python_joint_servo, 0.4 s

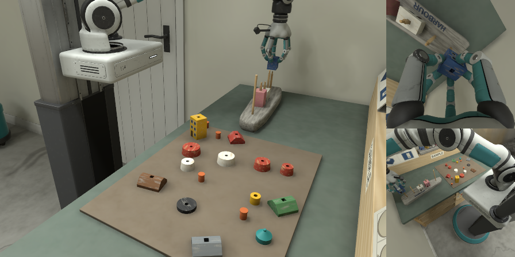R joints -47 57 53 0 70 -26, 546 521 1002, -1 0 -100, 30 95 0, 46, tips 0 -32 146, 29 -9 146, 20 27 146, -16 22 146, -25 -8 146. Torso joints 730. Base. Camera 741 -794 1292, -36 82 -44, 91 41 1
arm.servo_j([-0.817, 0.992, 0.929, 0.008, 1.223, -0.447])
arm.gripper.move(0.046)
arm.move_thumb(0.000, -0.032, 0.146)
arm.move_index(0.029, -0.009, 0.146)
arm.move_middle(0.020, 0.027, 0.146)
arm.move_ring(-0.016, 0.022, 0.146)
arm.move_little(-0.025, -0.008, 0.146)
torso.move(0.730)
base.move(0.000, 0.000, 0.000)

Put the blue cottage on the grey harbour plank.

arm.servo_j([-0.820, 0.985, 0.960, -0.008, 1.188, -0.419])
arm.gripper.move(0.031)
arm.move_thumb(0.000, -0.028, 0.145)
arm.move_index(0.021, -0.007, 0.143)
arm.move_middle(0.015, 0.020, 0.144)
arm.move_ring(-0.011, 0.021, 0.145)
arm.move_little(-0.019, -0.010, 0.144)
